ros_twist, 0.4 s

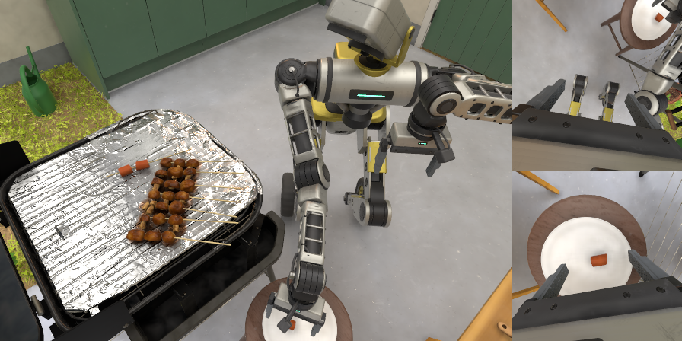R 624 -188 512, 13 -11 -99, -27 -96 7, 110. L 365 45 833, 0 0 -100, 0 -100 0, 110. Camera 928 -257 1450, -65 -5 -76, -8 100 0

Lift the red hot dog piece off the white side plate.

right_twist: {linear: {x: -0.008, y: -0.007, z: -0.045}, angular: {x: 0.00, y: 0.00, z: -0.06}}
right_gripper: {position: 0.054}
left_twist: {linear: {x: 0.000, y: 0.000, z: 0.000}, angular: {x: 0.00, y: 0.00, z: 0.00}}
left_gripper: {position: 0.110}
